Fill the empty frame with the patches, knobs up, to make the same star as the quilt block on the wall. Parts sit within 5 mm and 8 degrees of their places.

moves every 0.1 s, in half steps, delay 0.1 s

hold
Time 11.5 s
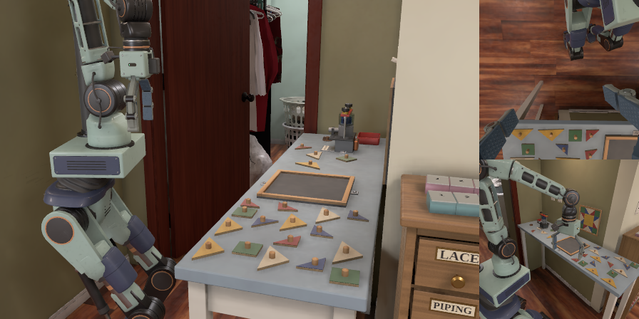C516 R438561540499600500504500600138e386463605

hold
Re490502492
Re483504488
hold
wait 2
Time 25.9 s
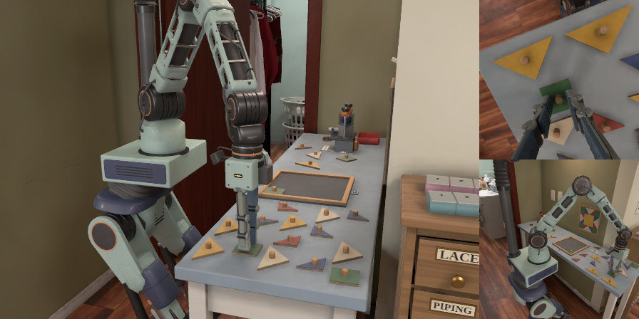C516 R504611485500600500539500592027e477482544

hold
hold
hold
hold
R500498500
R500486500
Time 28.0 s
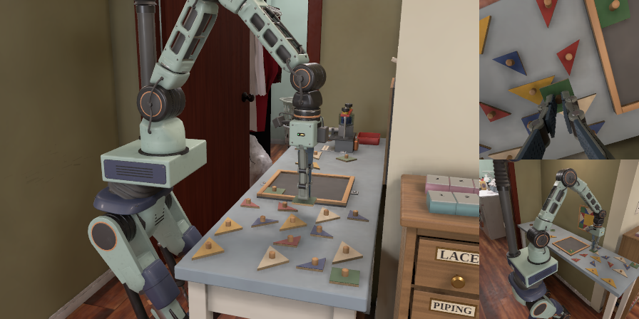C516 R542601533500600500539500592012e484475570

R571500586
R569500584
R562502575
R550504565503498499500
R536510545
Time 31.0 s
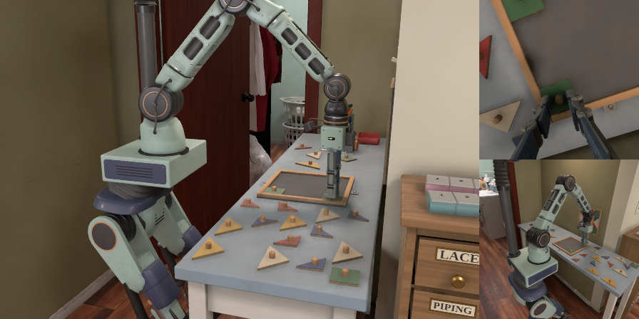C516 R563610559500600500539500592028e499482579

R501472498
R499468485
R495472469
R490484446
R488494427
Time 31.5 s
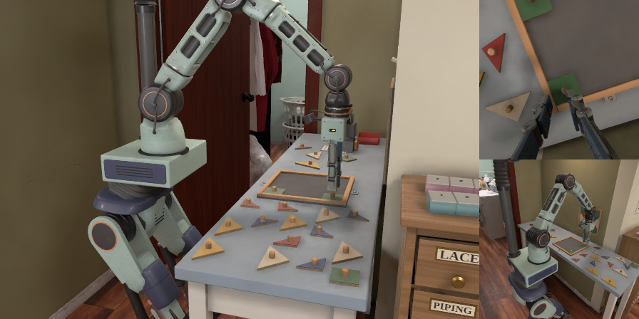C516 R563603555500600500539500592028e496480578

R486500409
R486502403
R485500398
R485500398
R483500400
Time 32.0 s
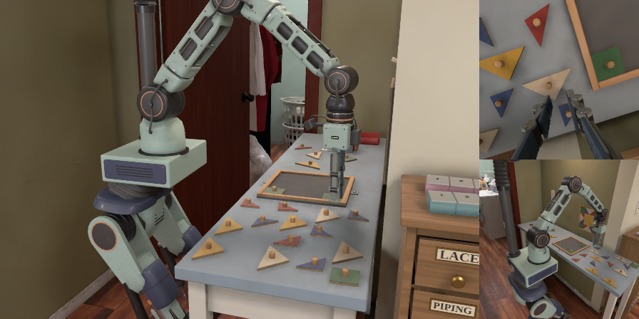C516 R560603530500600501539499592028e497483567

R484500400
R484500400
R485500398
R484500400
R485500398497502501500
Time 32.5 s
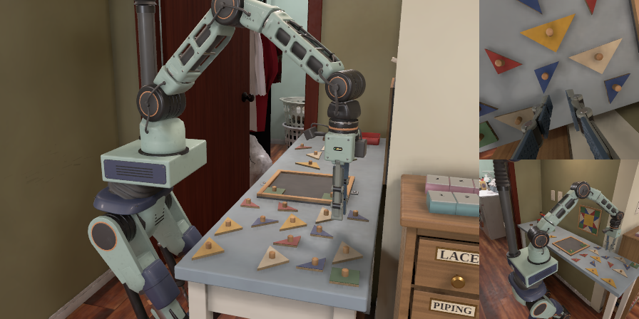C516 R556603502500600501539499592028e497490554

R486500401
R484500400
R484500400
R486500403
R487502405
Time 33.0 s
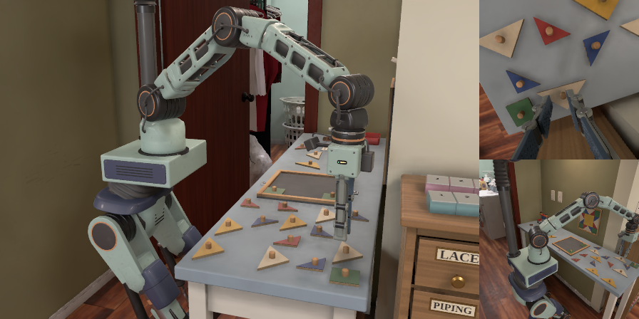C516 R552602475500600501540499592028e498502539

R487504412
R488512427
R493522445
R497528465
R498528480
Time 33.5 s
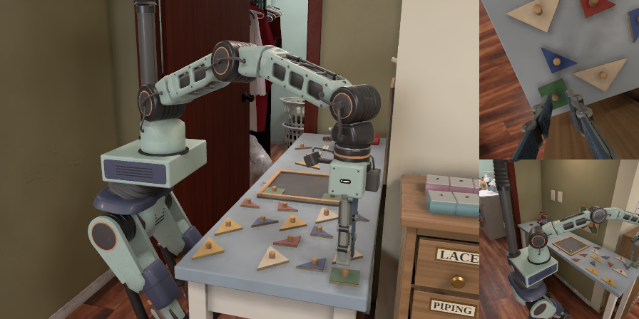C516 R550606455500600501540499592028e498521525

R501524490
R501520496500500500500
R501512498
hold
hold
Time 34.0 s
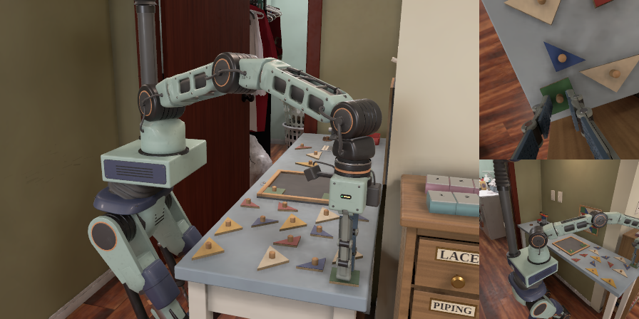C516 R550611453500600501540499592028e498527523

hold
R499500502500500500472
hold
R500500500
hold
hold
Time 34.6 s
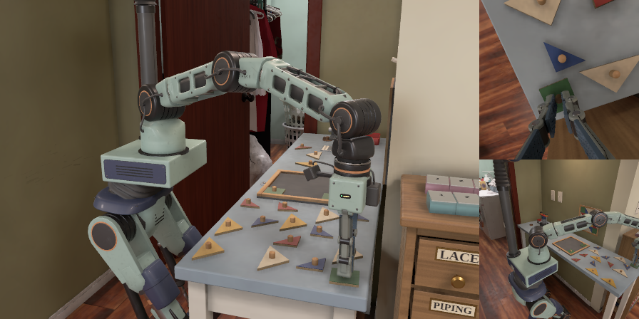C516 R550611454500600501540499592012e498526523

hold
R500494500
R500480500
R502466507
R504460520
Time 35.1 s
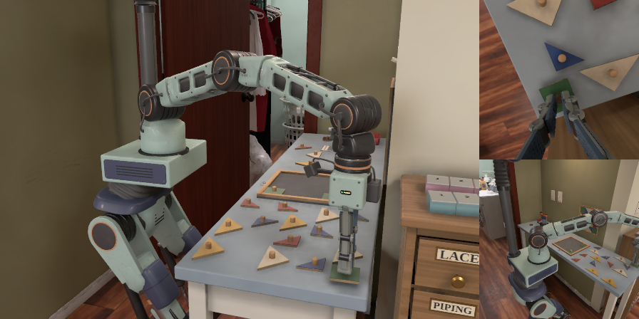C516 R550608454500600501540499592012e498526523

R508464539
R512470559
R516480579
R518490592500502500500
R520498599
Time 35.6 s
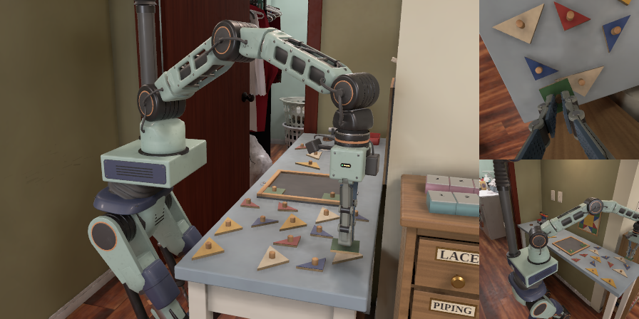C516 R553601469500600500540500592012e498509532

R521500602
R521500602
R521500602
R521500602502502501500
R521500602
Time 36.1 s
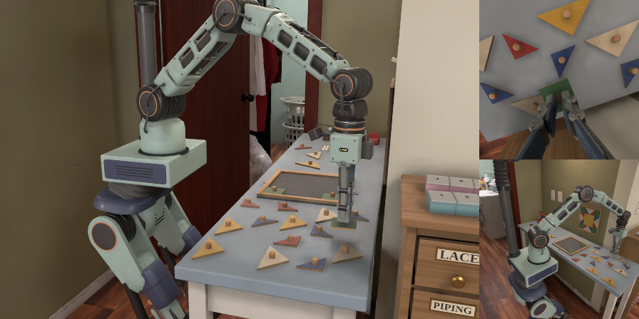C516 R558601497500600500541500591012e498494548

R521500602
R521500602
R521500602
R521500602
R522500600
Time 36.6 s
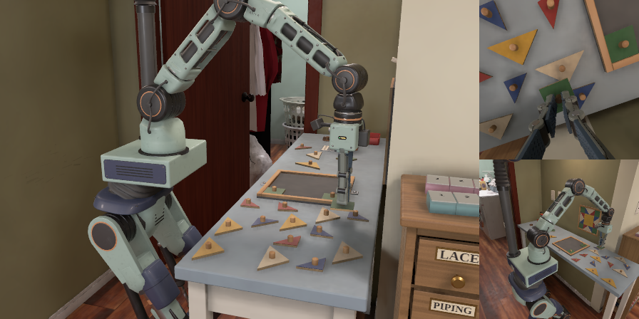C516 R563601524500600500542500591012e498486562

R521500602502502501500
R521500604
R521500602
R523500604
R521500602
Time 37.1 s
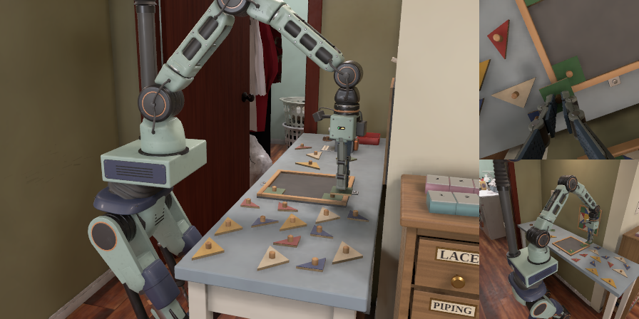C516 R568601552499600500542500591012e499483575

R519500601
R521500604
R521500604500502500500
R521500602
R519502595
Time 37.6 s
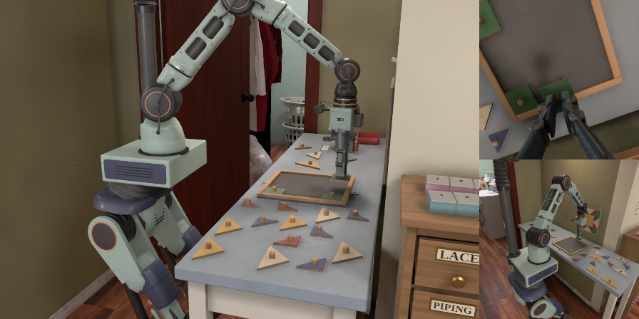C516 R573601580499600500543500590012e500482587

R519502584502500501500
R513506563
R509512543
R505520523
R503522509
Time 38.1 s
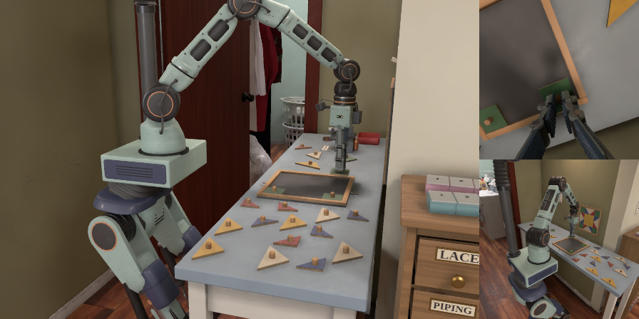C516 R576603598499600500543500590012e503485595

R500516500
R499508497
hold
hold
hold
R499504502
